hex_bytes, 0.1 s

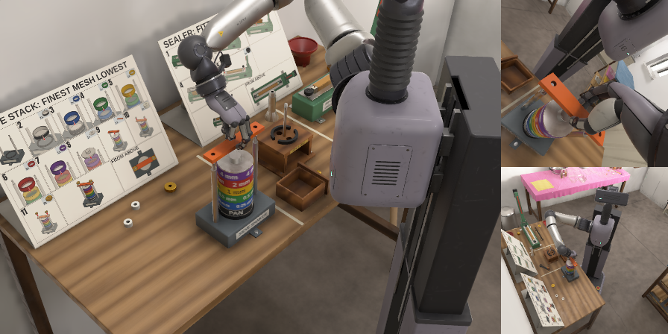R -29 813 1029, -1 100 0, 73 0 -68, 23, tips 13 20 104, 20 56 105, 5 56 105, -8 36 47. Base. Camera 1054, 0 65 76, 100 -1 0

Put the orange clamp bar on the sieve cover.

8007FE832800800800E55800800800800800800800800800800800800800800800
